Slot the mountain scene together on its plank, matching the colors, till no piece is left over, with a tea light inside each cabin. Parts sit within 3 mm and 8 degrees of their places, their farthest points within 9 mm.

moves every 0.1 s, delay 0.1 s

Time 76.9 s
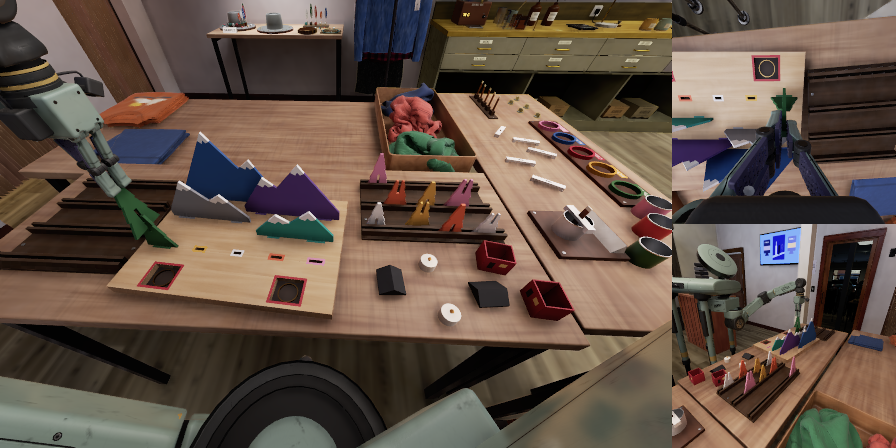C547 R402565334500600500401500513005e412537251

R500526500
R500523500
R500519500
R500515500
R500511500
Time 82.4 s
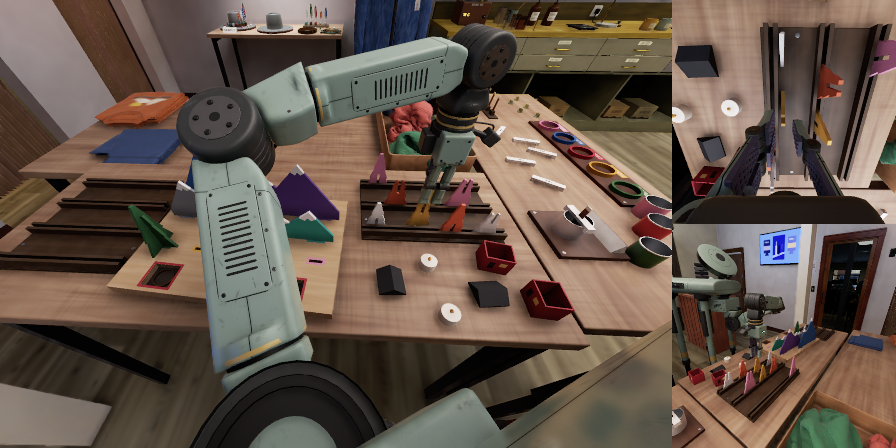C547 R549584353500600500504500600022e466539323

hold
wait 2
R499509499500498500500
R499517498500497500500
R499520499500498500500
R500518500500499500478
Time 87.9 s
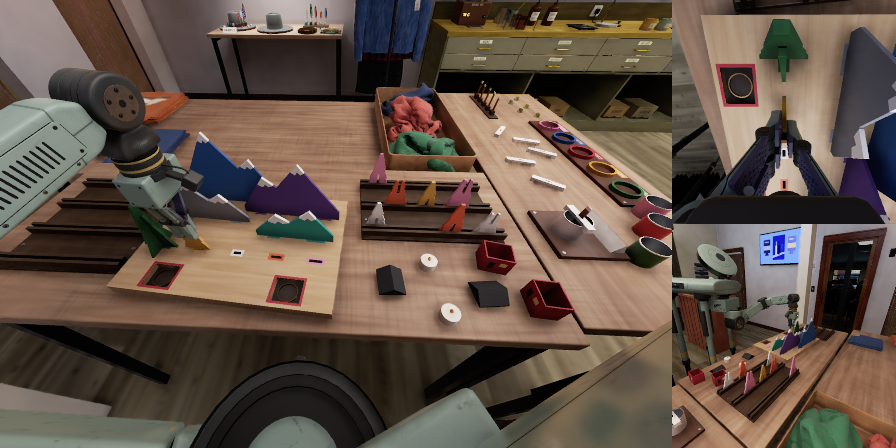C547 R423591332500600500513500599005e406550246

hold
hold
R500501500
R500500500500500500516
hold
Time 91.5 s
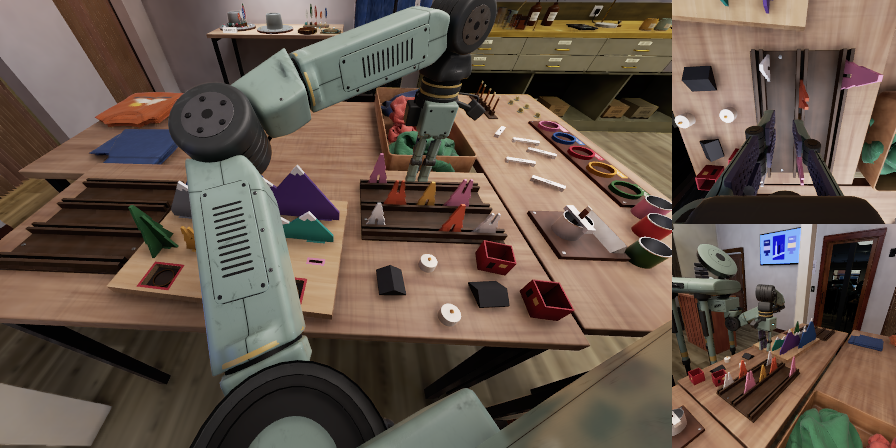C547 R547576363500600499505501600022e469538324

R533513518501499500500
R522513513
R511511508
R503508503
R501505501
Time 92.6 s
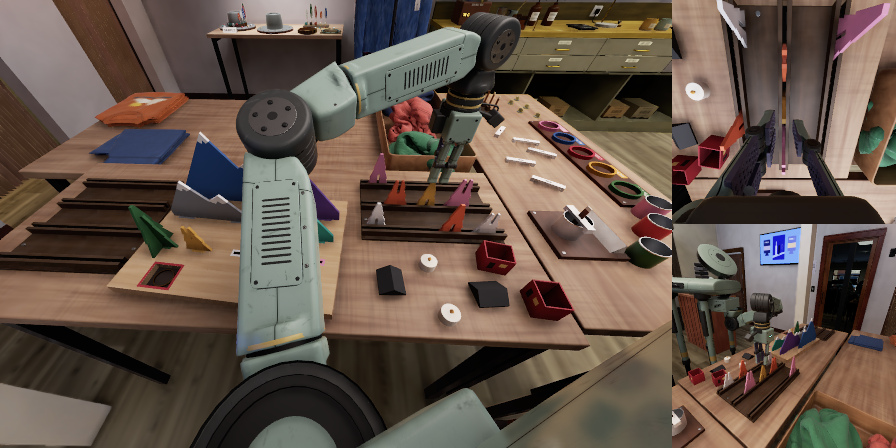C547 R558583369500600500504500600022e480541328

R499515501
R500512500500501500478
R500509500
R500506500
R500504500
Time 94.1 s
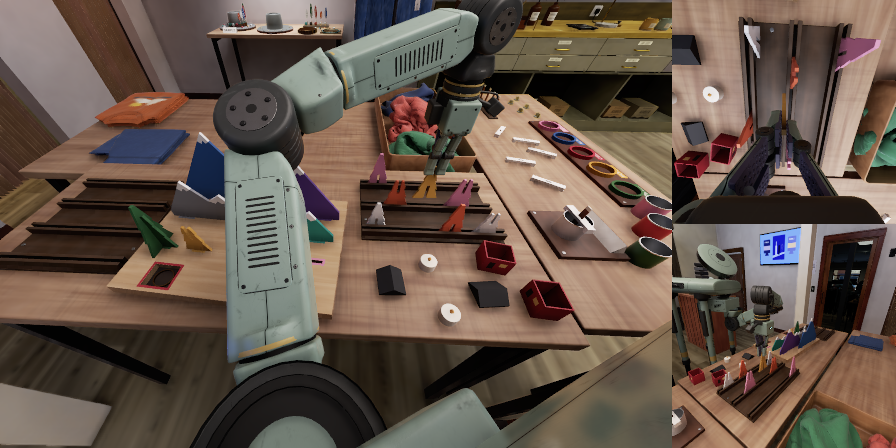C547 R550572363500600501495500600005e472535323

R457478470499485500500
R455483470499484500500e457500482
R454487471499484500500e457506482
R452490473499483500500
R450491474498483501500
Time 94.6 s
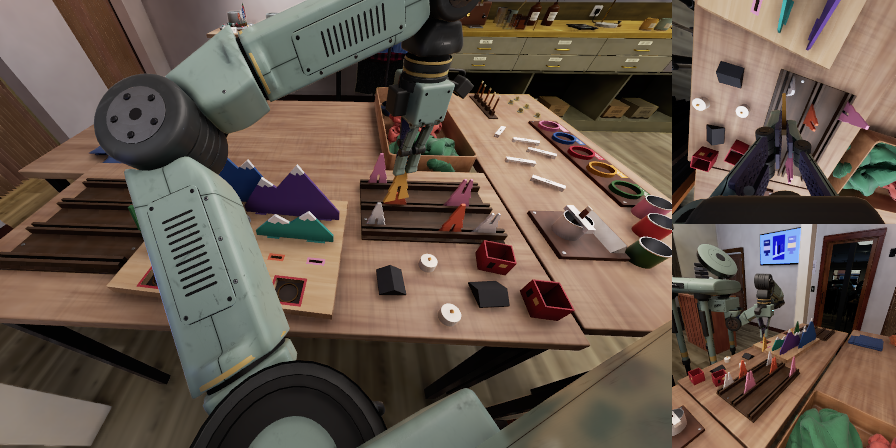C547 R526563347501600501466499594005e448532311

R448492475498483501500
R448494478499483500500
R446495480499482500500
R446495482499482501500
R445496484499482501500e469502455
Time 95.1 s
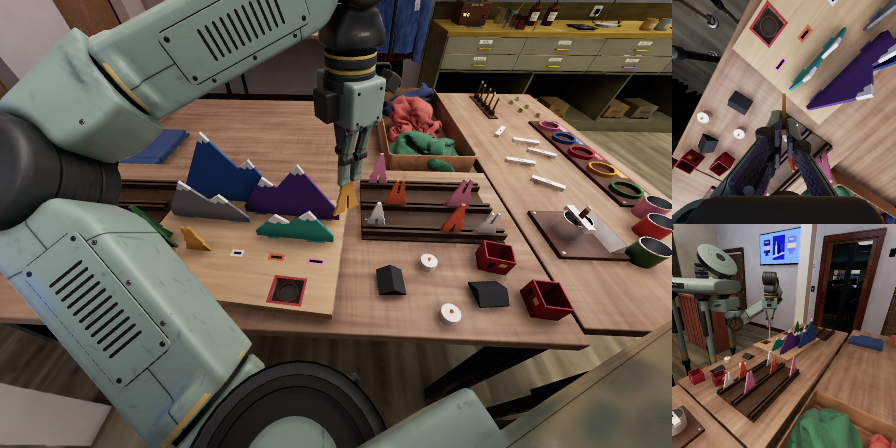C547 R501560336501600500441500581005e431533295

R445497487499483500500e473502454
R443498489499482500500e476506457
R444499492500482501500
R443499494500483501500
R443499496500483501500
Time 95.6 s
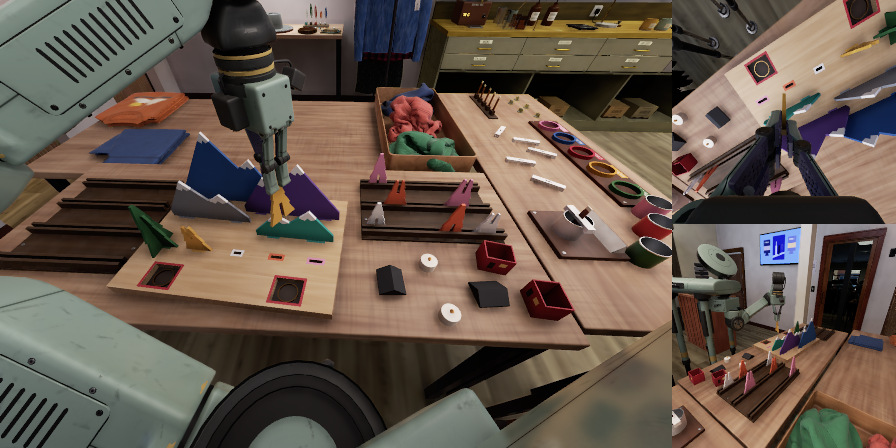C547 R468558330501600500416500555005e415537268

R443501498500483500500e491503467
R443502501500483500500e494501470
R443503503500483501500e496501476
R445506505500484501500e501494477
R447510506500485501500e502493481
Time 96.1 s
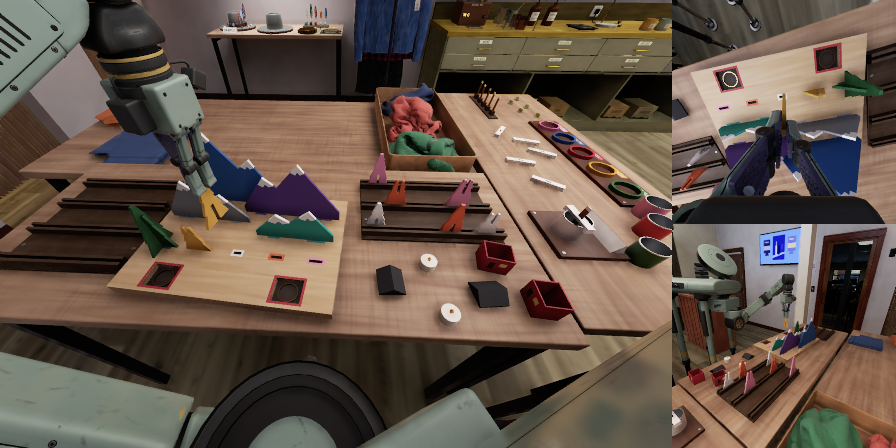C547 R440559330501600500404501529005e411538255

R458512506500488501500
R471513505500492501500
R484512504500495501500
R493509502
R498505501
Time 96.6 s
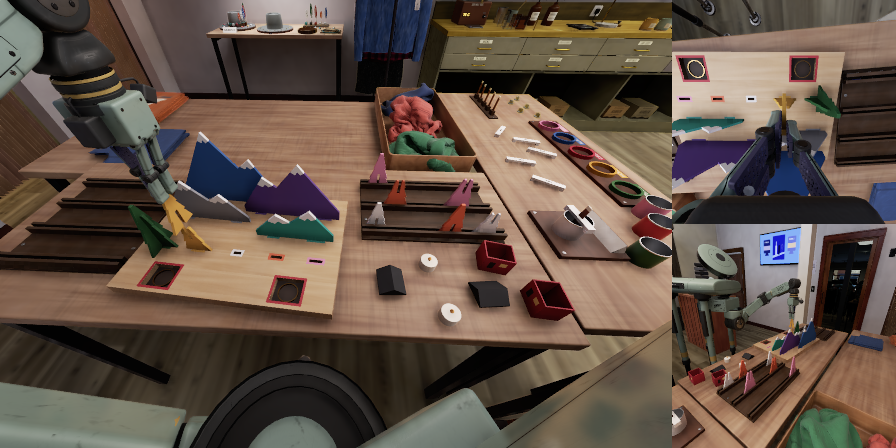C547 R423565332500600499401500512005e411539250

R500502500501500500500
hold
hold
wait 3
R500502500
R500504499500501500500
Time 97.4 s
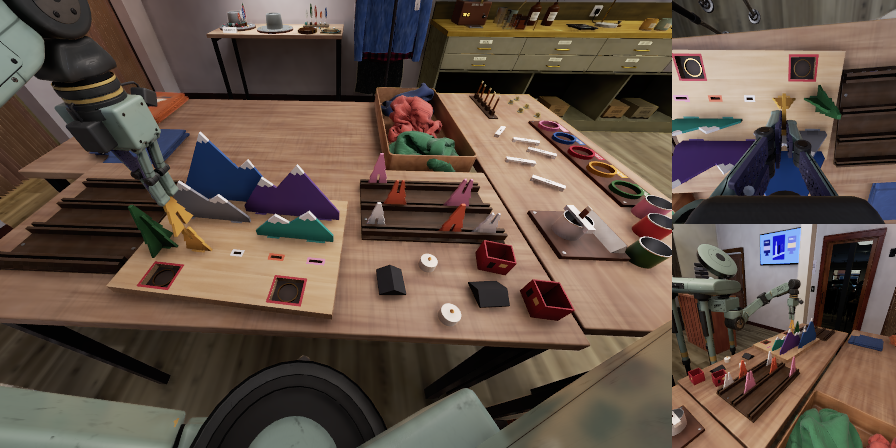C547 R423566332500600500401500512005e410539249

R500508499
R500511500
R500516500
R500521500
R500525500
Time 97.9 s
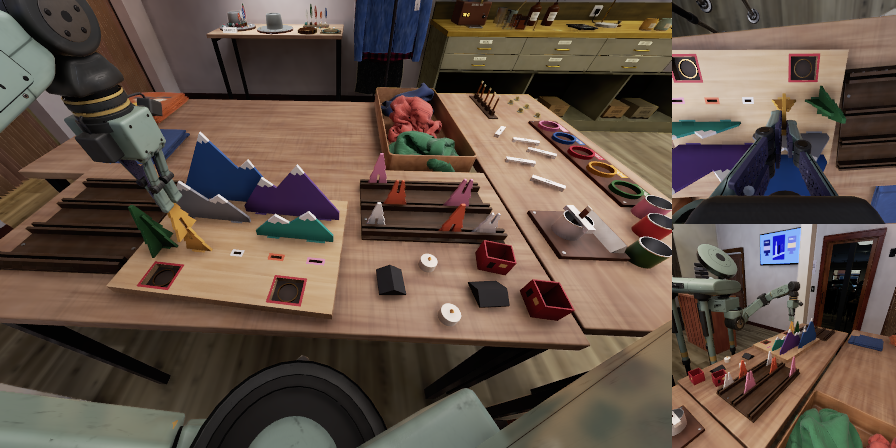C547 R423571332500600501401500513005e409542248

R500524500
R500521500
R500517500
R500513500
R500510500
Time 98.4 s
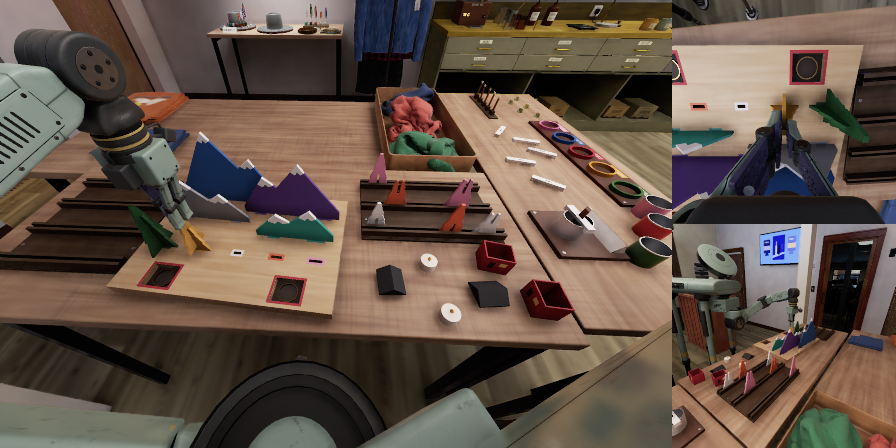C547 R423583332500600500401500513005e407548246

R500507500
R500505500
R500503500
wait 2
R500501500
R500499500
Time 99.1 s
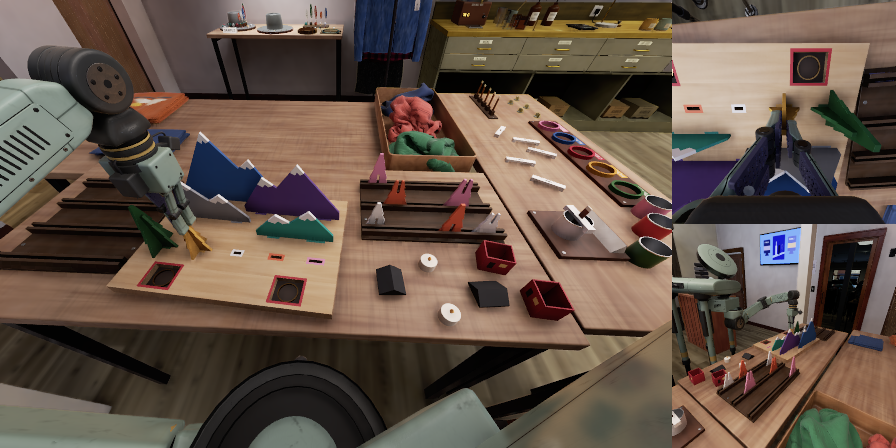C547 R423585332500600500401500513005e407548246

hold
R500499500500500500516
hold
hold
hold
hold
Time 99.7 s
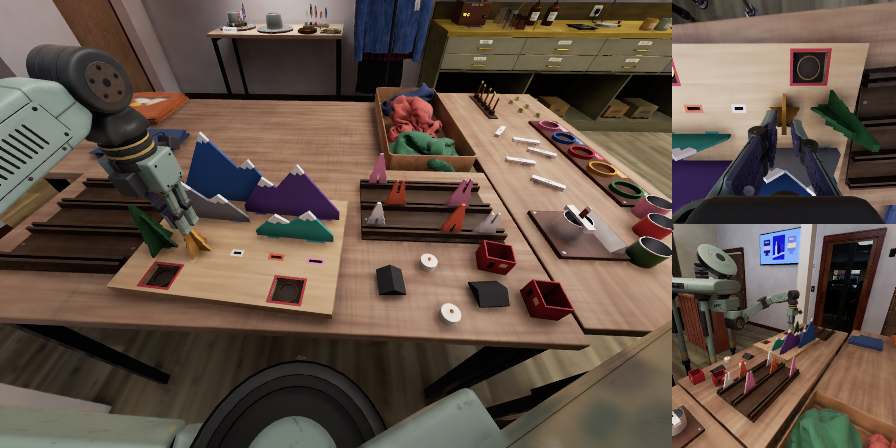C547 R423585332500600500401500513022e407548246

hold
R500498500
R503490500500501500500
R509482501500502500500
R524480502500506500500
R541483503500511500500
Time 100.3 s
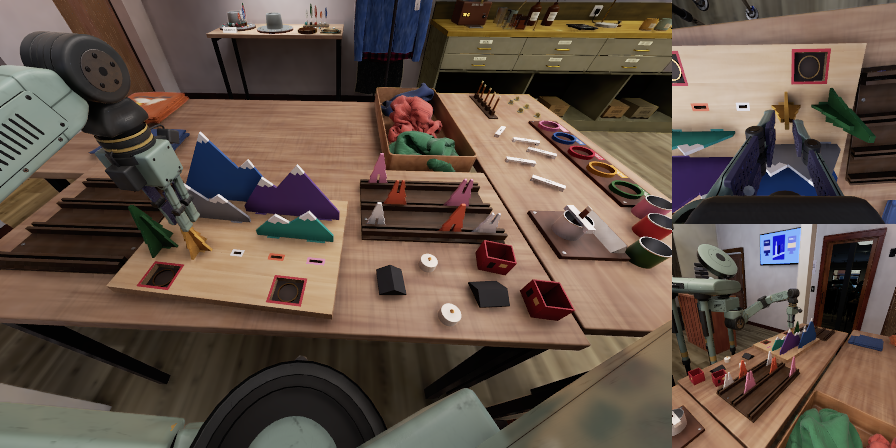C547 R426580332500600500401500515022e408545248

R552488504500514500500
R555492505500514500500
R555495505499514500500
R556497505499515500500
R556498505500515499500
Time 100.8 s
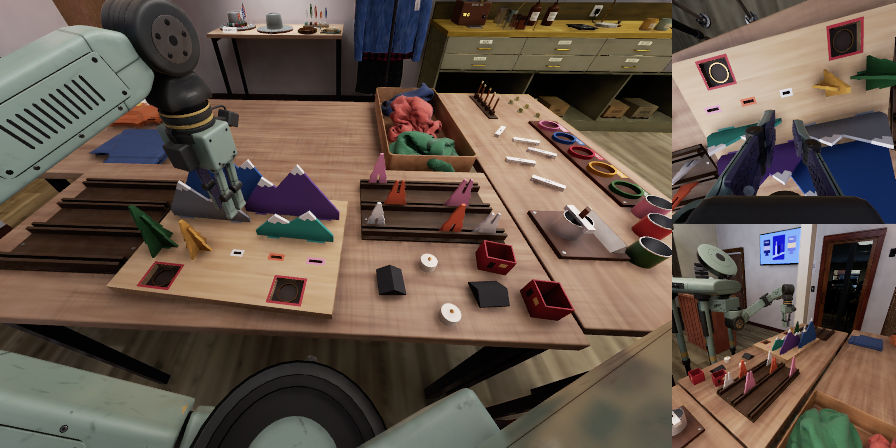C547 R452575334500600500407500537022e411540258

R556499504500515499500
R555499505500514499500
R557499505500514499500
R556500505500514499500
R557500505500515499500e522501545
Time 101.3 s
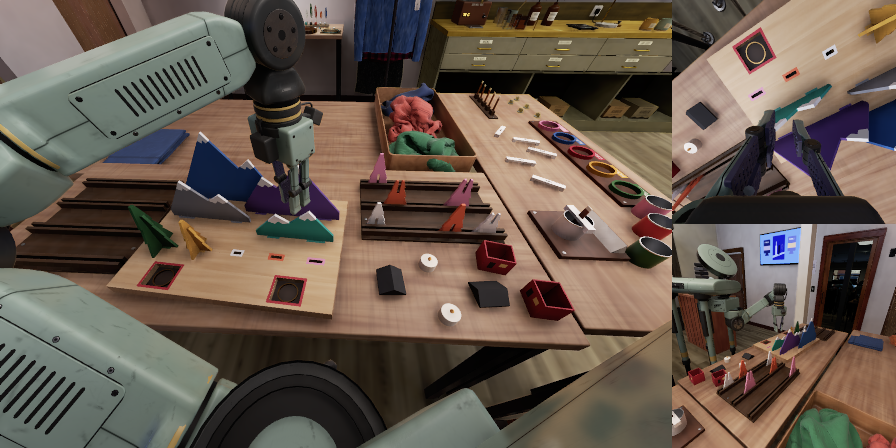C547 R482574337500600500421500561022e419535276

R555500505500515500500e524508549
R555501505500514499500e529504544
R557502505500515499500e534497539
R557501505501515499500e538497537
R555501505501514500500e540508542
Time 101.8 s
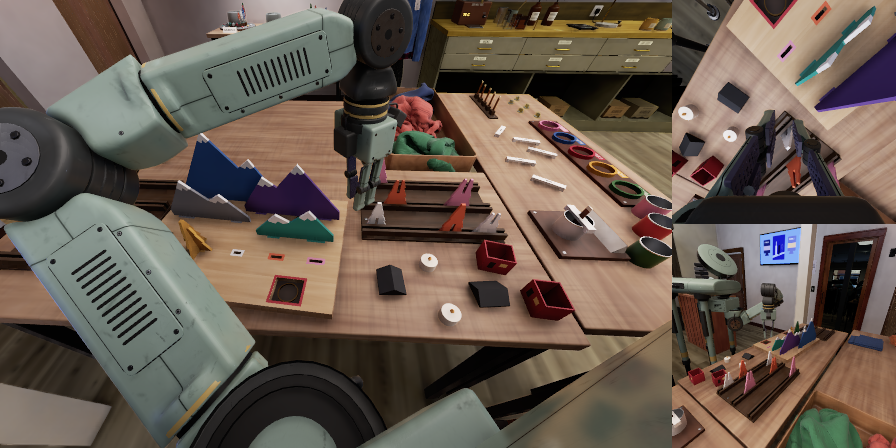C547 R513574339500600499441501581022e434534300

R556502505500514500500e544511541
R557503505500515499500
R556503505501515499500
R556503505501515499500
R556505505500514499500
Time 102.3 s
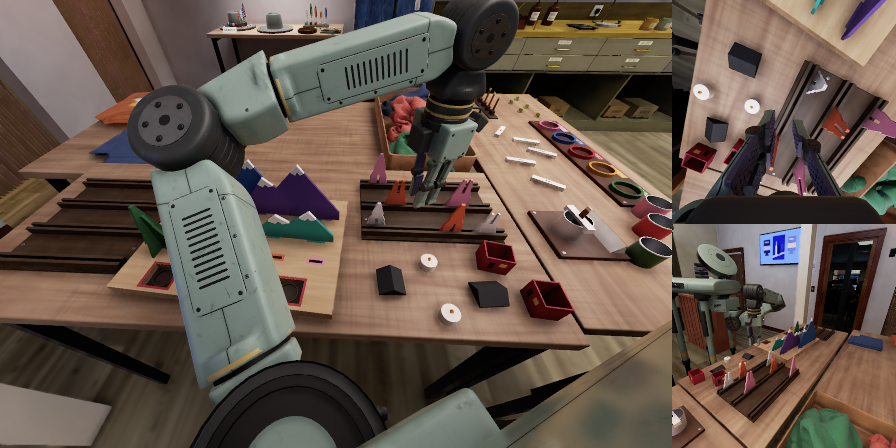C547 R543575342500600500465500594022e459537319

R557506505500514499500
R556507506501515499500
R554510506501514499500
R552512505501514499500
R542514505501511500500
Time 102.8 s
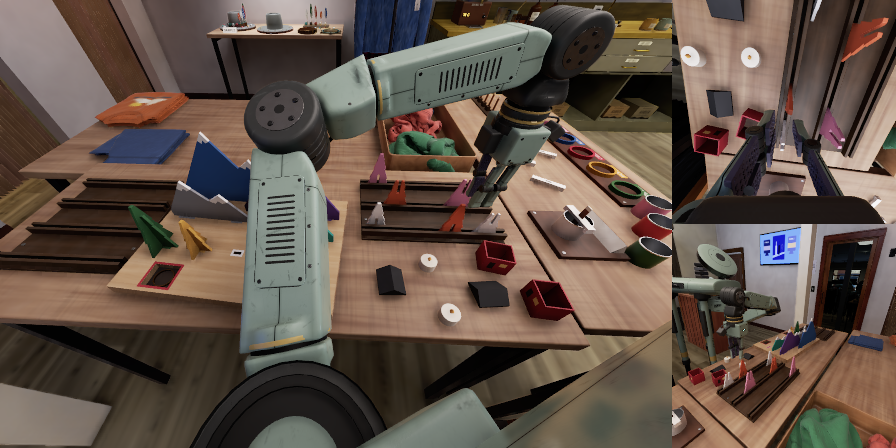C547 R576580345500600499494501600022e493540328

R528514504501507500500
R515512503500504499500
R506509502
R501505501
hold
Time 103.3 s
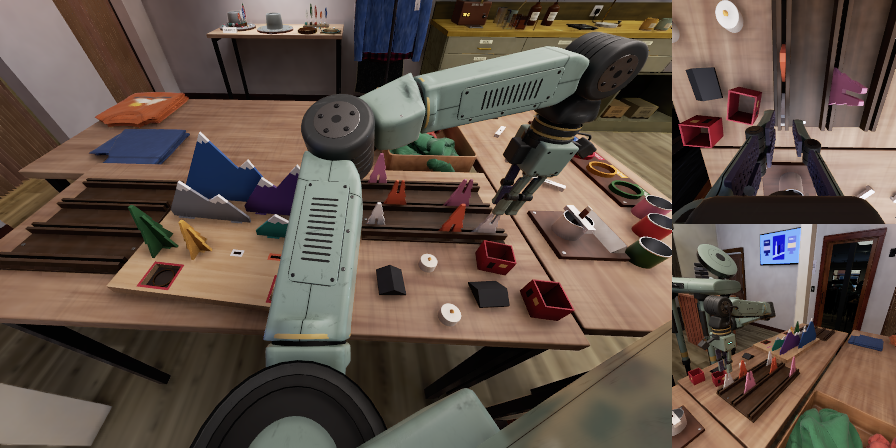C547 R587586346500600499504501600022e501543329

hold
hold
hold
R500508499
R499516498
R499520499
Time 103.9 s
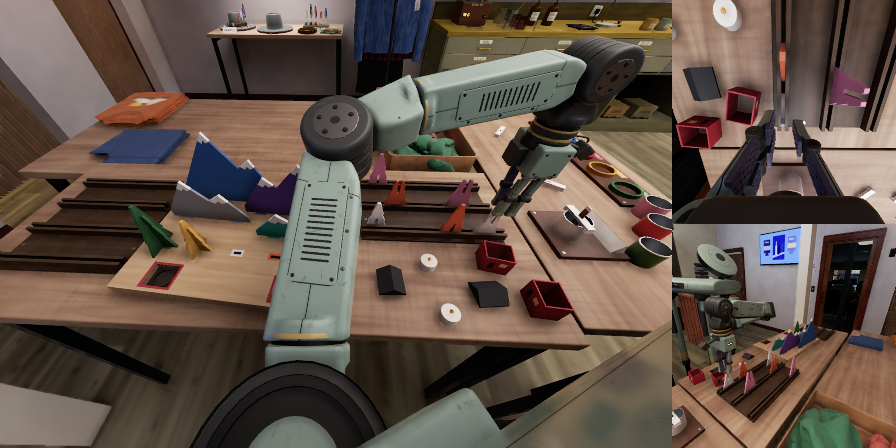C547 R587588346500600500504500600022e500544330

R499518500501500500478
R500514500
R500508500
R500504500
hold
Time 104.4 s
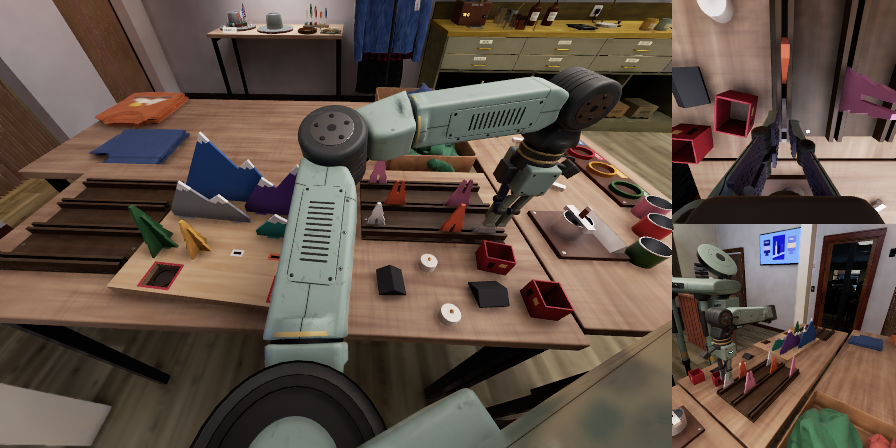C547 R587595345500600500504500600008e499547331

hold
hold
hold
hold
R500489500
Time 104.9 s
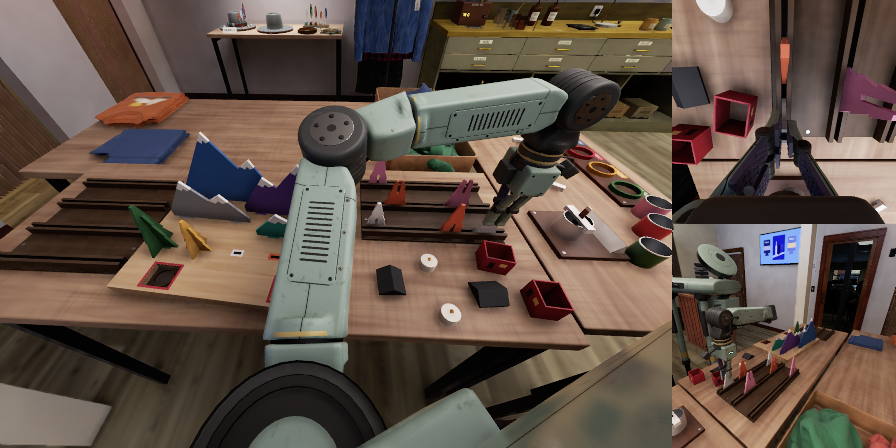C547 R587595345500600500504500600005e499547331

R498477499
R489468493
R477468486
R464475480499501500500
R454484476
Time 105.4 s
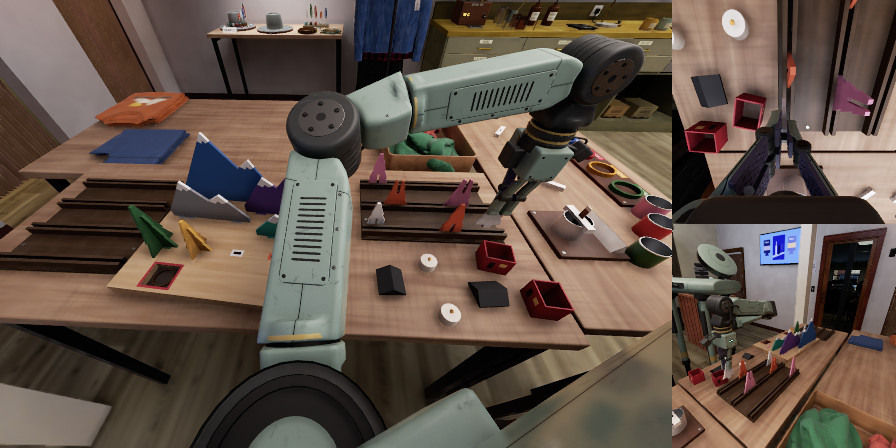C547 R582584342500600501504499600005e494541329

R449491475499501500500
R447494476e449501491
R447497478499501501500
R447498480
R445499482499501501500
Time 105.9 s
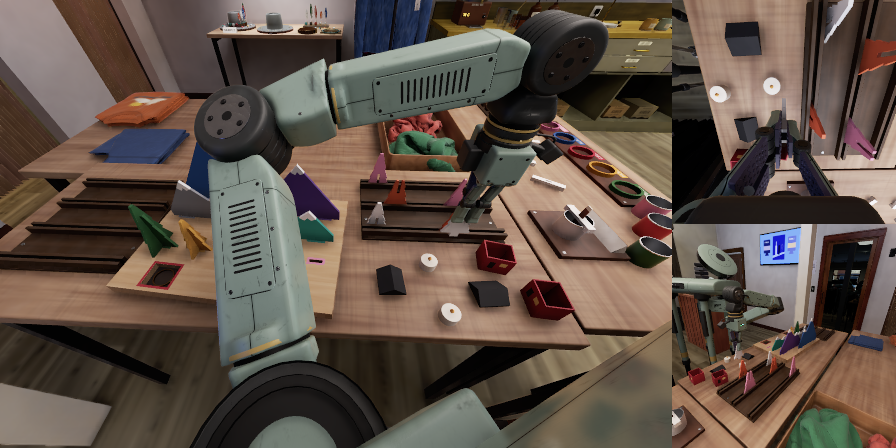C547 R556578330501600501506499600005e468539324

R444499484499501501500
R443500487499501501500
R442501489499501501500
R444501491499501501500e451507464
R444501493499501501500e451498452
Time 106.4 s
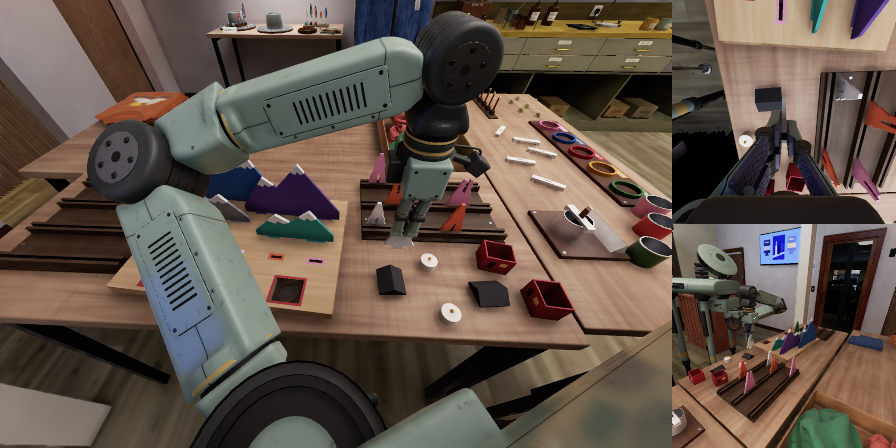C547 R523577321501600500508499600005e435545308

R443501496500501501500e454498447
R442502498e460501445
R442503501499501501500e464501442
R442503503e471502443
R443504505500501501500e478501446
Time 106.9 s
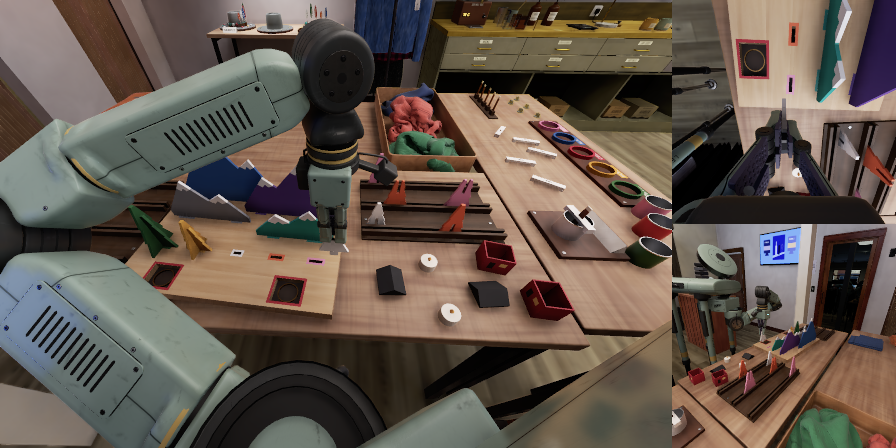C547 R492579320501600500510500600005e414546278

R444505507500501501500e484498448
R443506510500501500500e488501454
R444507512500501500500e492501461
R446510514500501501500e495502470
R450513514e495506478
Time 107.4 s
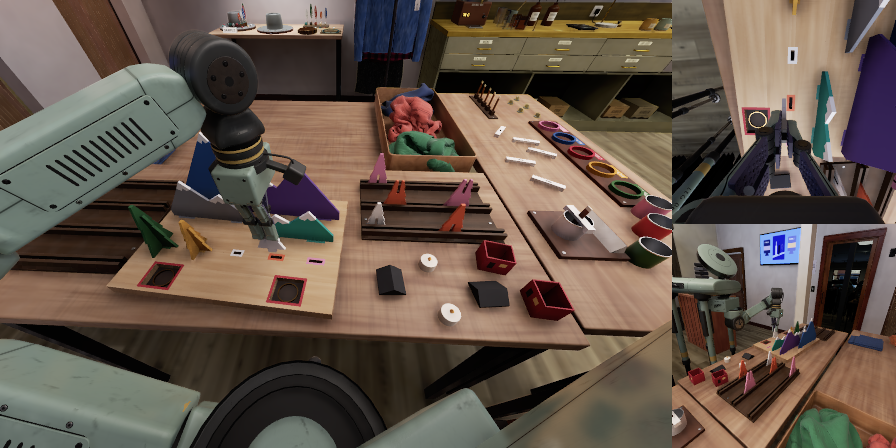C547 R462582324501600499512500599005e408547255

R460515512501501501500e499500483
R471516510e500497487
R484513506e500499494
R493509503
R498505501
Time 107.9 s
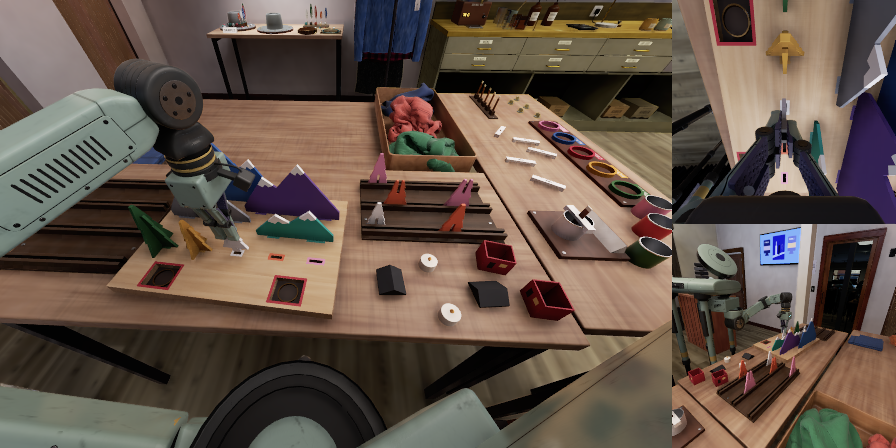C547 R446589329500600500513500599005e407548250

hold
hold
R500500500
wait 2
R500502500
R499504501
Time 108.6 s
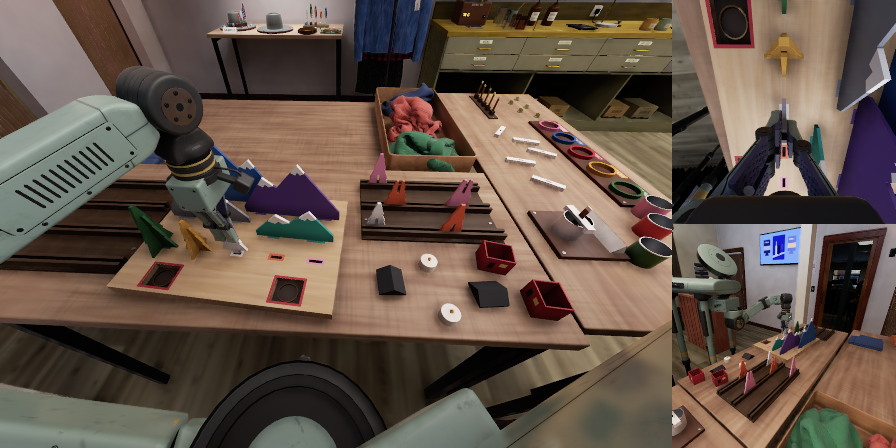C547 R445590329500600500513500599005e407548249

R499506501
R500506500
R500507500
R500507500
R500506500
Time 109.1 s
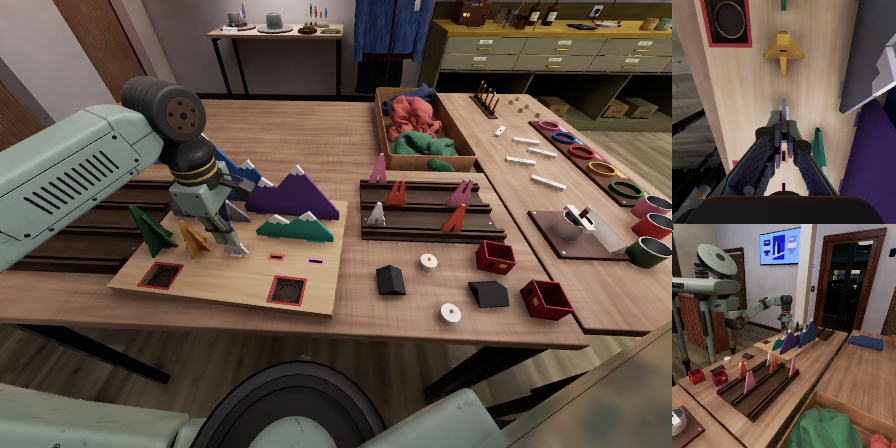C547 R445593329500600500513500599005e407550249

R500505500
R500503500
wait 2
R500501500
R500500500500500500516
hold
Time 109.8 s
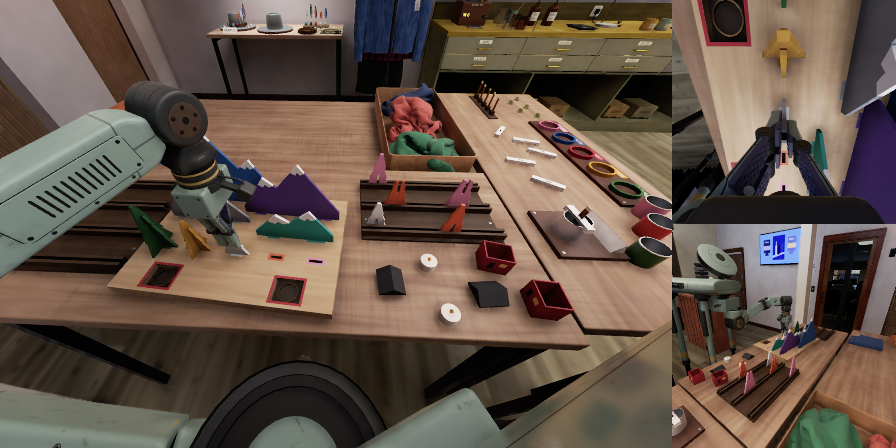C547 R445594329500600500513500599005e406550249

R500499500
hold
R500498500
R502489500
R506479501
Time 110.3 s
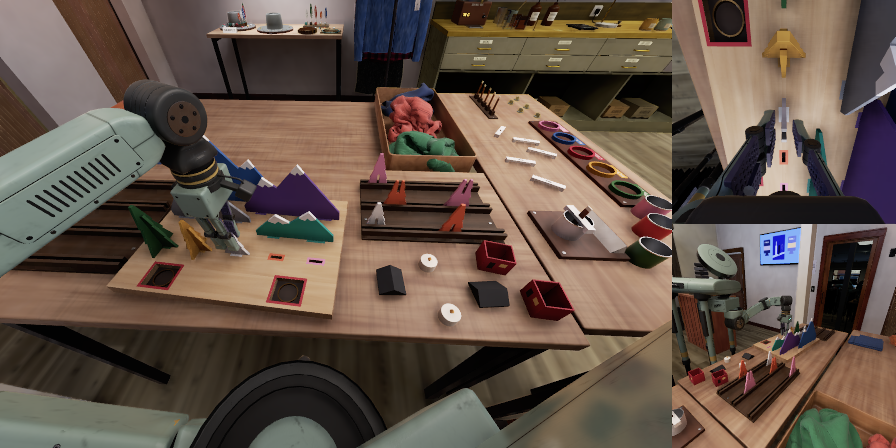C547 R445593329500600500513500599022e406550249

R520472502
R534471503499499500500
R545476505499498500500
R550483507
R552488509500499500500e514486536
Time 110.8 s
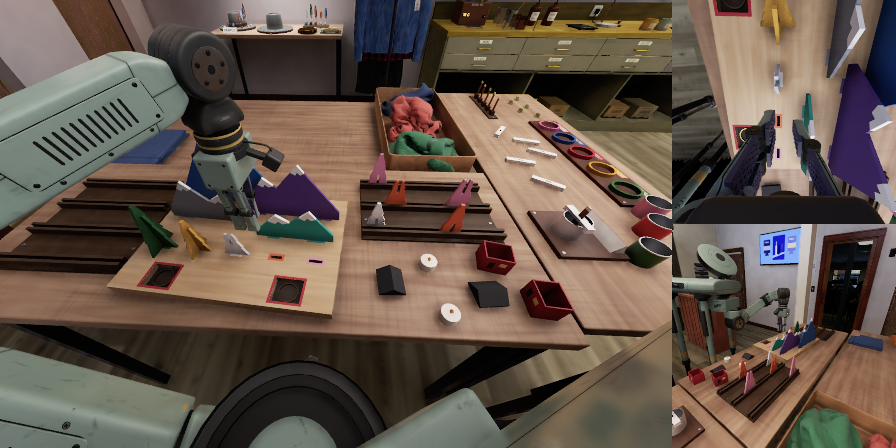C547 R464579332500600500511500599022e413538261

R552492511500498500500e514493542
R552495513e517493543
R553496515500499499500e520499548
R551498516501498499500e522503548
R551500518e526506551
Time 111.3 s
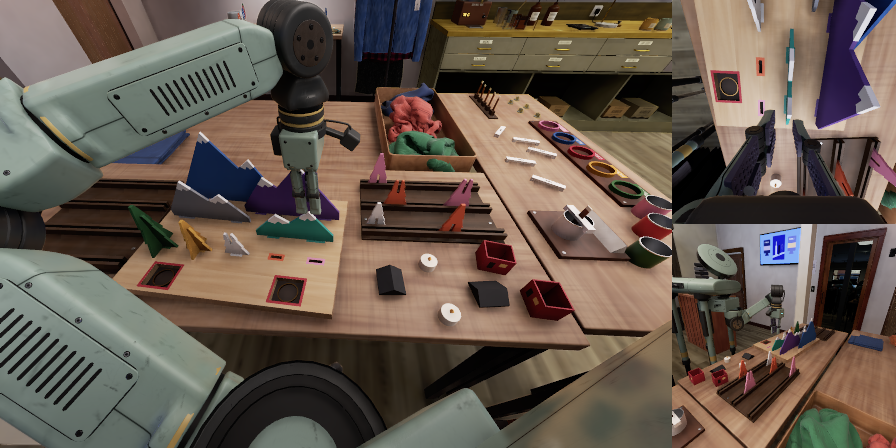C547 R489576338500600499508501600022e420535280

R551501520500498500500e531502548
R550503521e534500542
R547507522501499499500e534509541
R543511522501499499500e532512537
R532515518e525508526
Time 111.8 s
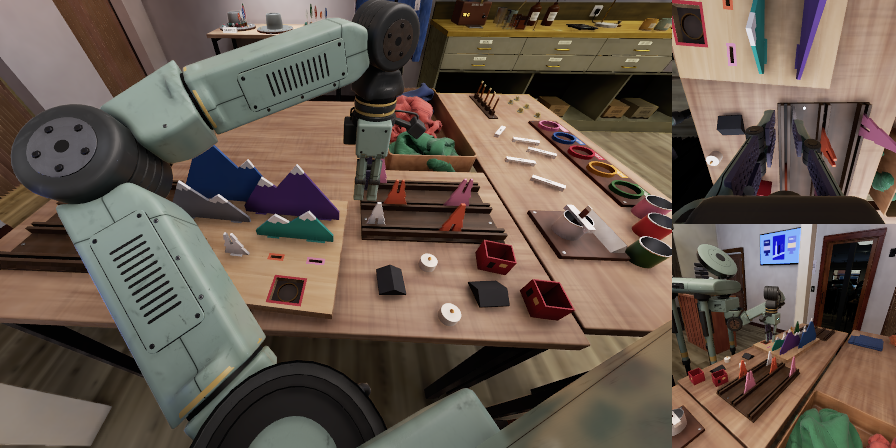C547 R516578349500600499505501600022e438537305

R521516512501499499500
R510514507
R503510503
R500505501
hold
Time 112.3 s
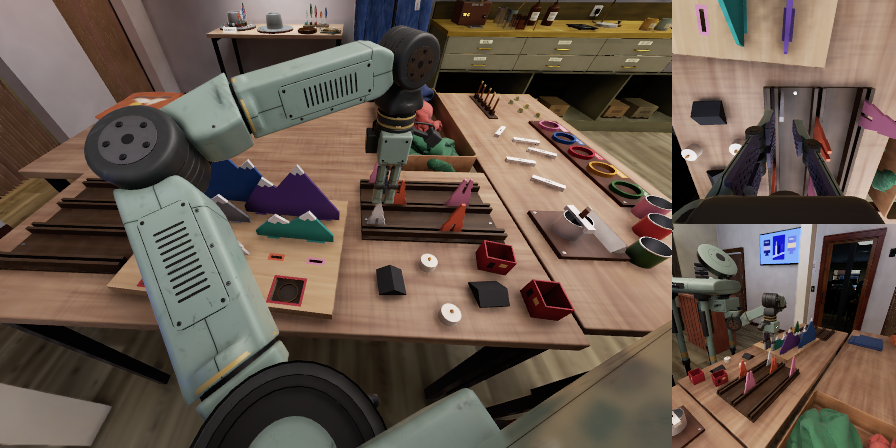C547 R525585354500600500504500600022e445540314

hold
hold
hold
R499506499500501500500
R498512497500502500500
R498514498
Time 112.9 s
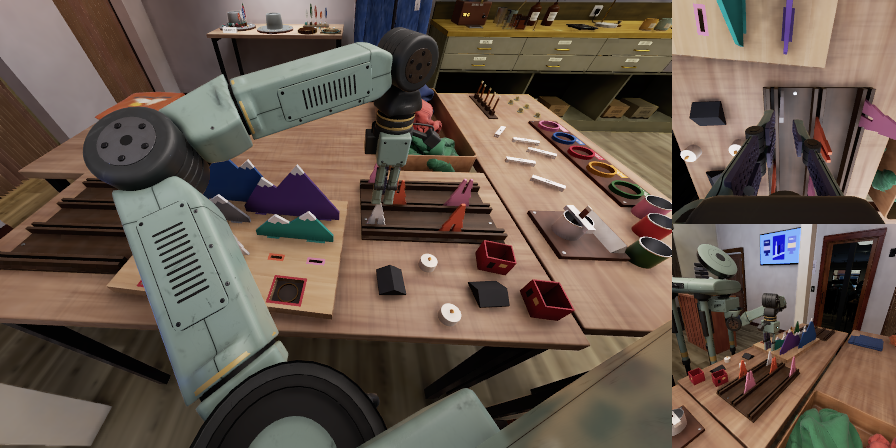C547 R524586353500600500505500600022e445541314

R499512499500501500478
R500509499
R500506500
R500503500
hold
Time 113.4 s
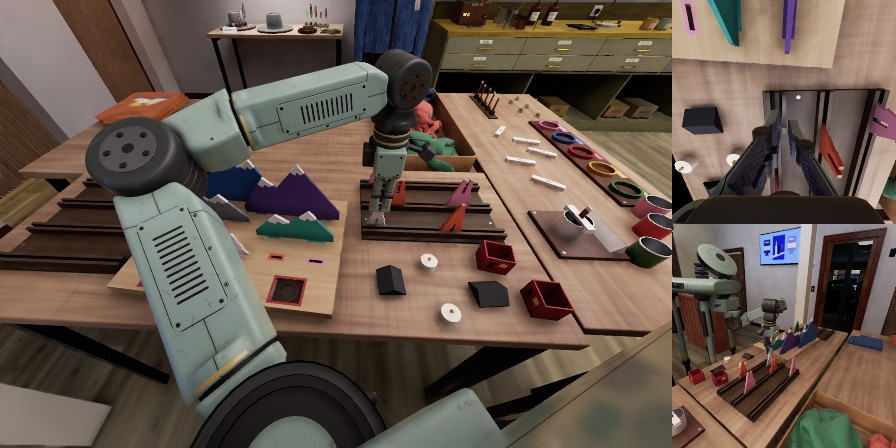C547 R524591353500600500506500600006e443544314

hold
hold
R500491500
R499480499
R493472490500506500500
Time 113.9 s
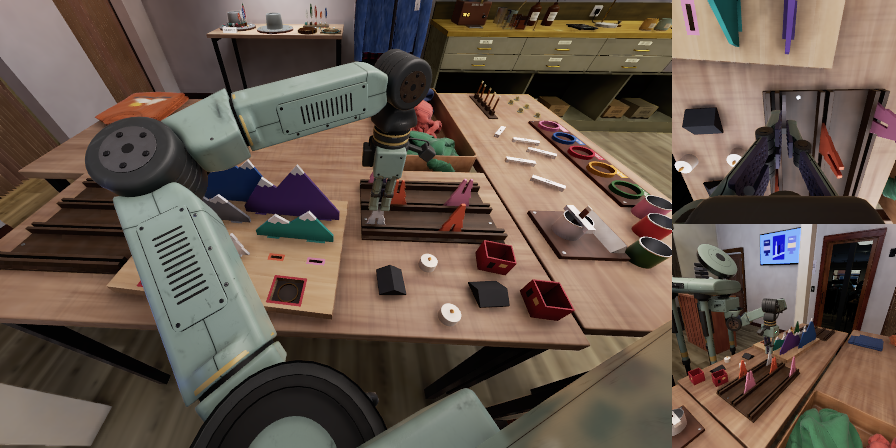C547 R524589353500600500506500600005e443542313

R484469479500512500500
R475472471500518501500
R469476466499522501500
R464481465499525501500
R460484467499527500500e469508471
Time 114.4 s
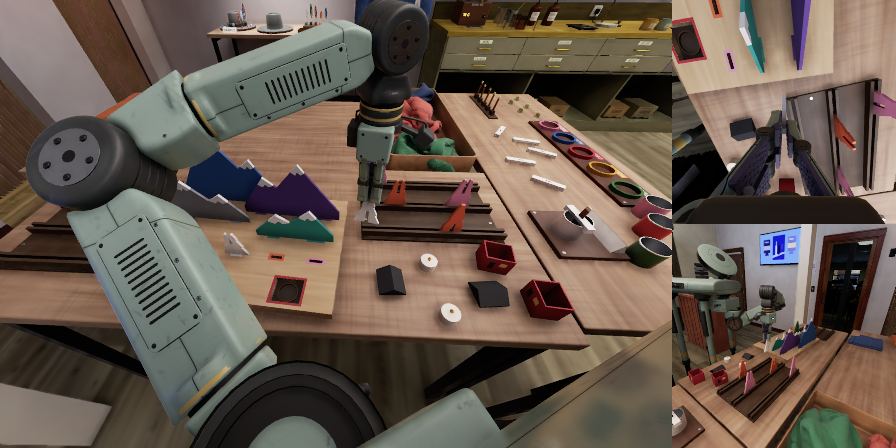C547 R514575341500600501531499595005e435540305

R457487471499528500500e469505465
R455489474499529501500e470500457
R452490479499530501500e472496451
R449491484499531501500e475496448
R448493490499530501500e480498451
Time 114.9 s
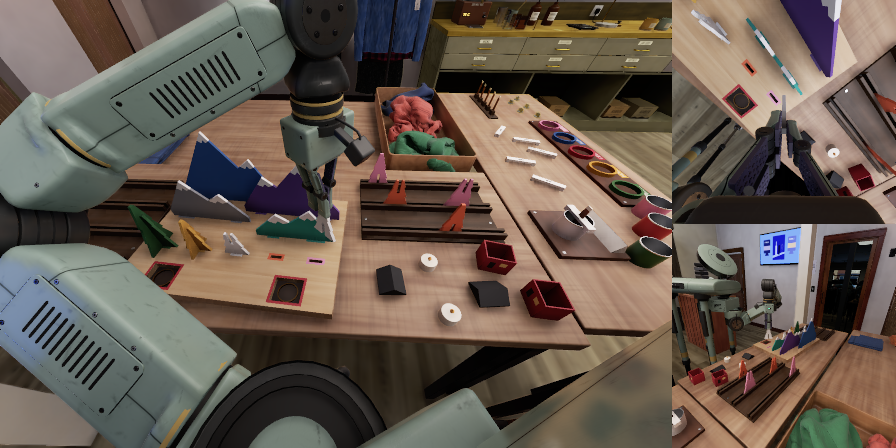C547 R491568326500600501574499567005e419542284

R447494495499530501500e484499453
R448495501499529501500e489498459
R447497506500528501500e493496463
R447500510500527500500e496496469
R451503512500525500500e495505483
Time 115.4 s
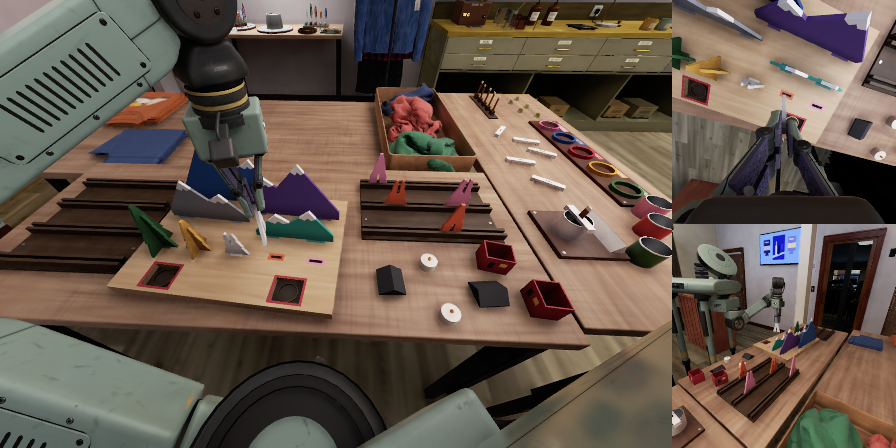C547 R463565324500600500598500519005e411542261

R464508511500518501500e496507491
R475511509501512501500e498502492
R487510506501507501500e499500494
R495508503
R499506501
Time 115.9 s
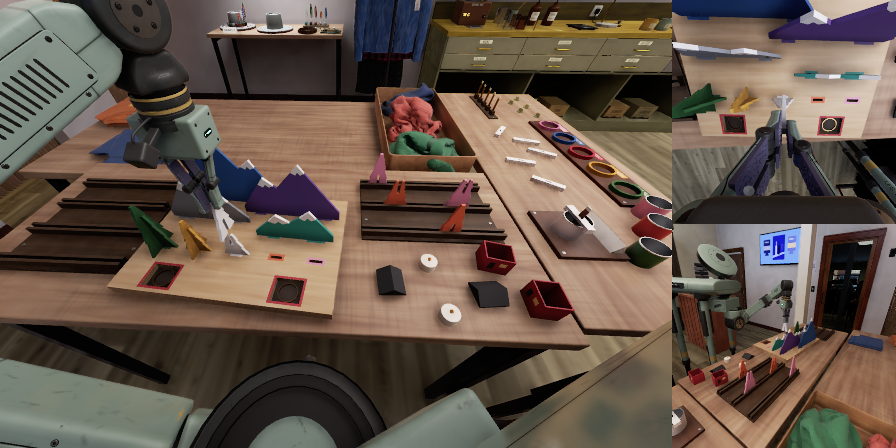C547 R445569329500600500599500488005e409544254

hold
hold
hold
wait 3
R500502500
R500504500500501500500
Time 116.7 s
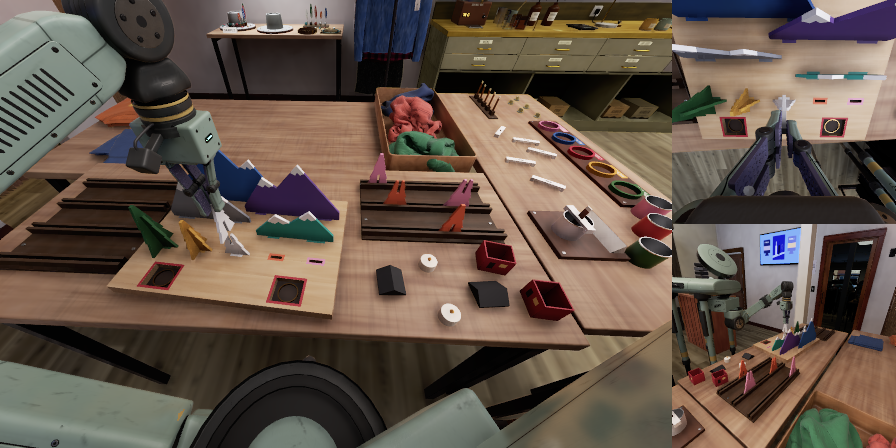C547 R445570329500600500599500488005e409544254

R500507500
R500509500
R500515500
R500520501
R500523501
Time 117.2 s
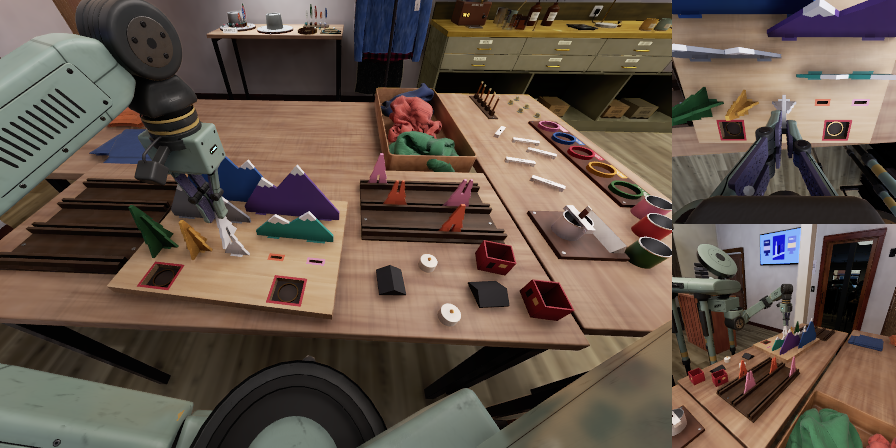C547 R445576329500600500599500487005e408546254

R500522500
R500519499
R500515500
R500511501
R500509500
